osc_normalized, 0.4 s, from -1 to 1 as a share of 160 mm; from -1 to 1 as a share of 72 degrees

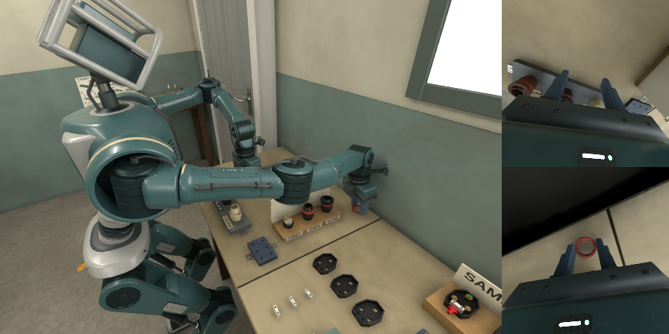R 662 -259 26, 17 -3 -98, -18 -98 0, 39. L 366 -19 86, 0 0 -100, 19 -98 0, 60. Base. Camera 103 -684 598, 33 79 -53, 90 -43 -8

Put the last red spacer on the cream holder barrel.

[-0.065, 0.025, 0.491, -0.002, -0.003, -0.075, 0.41, 0.227, 0.199, -0.067, -0.001, 0.002, 0.224, -0.09, 0.000, 0.000, 0.000]
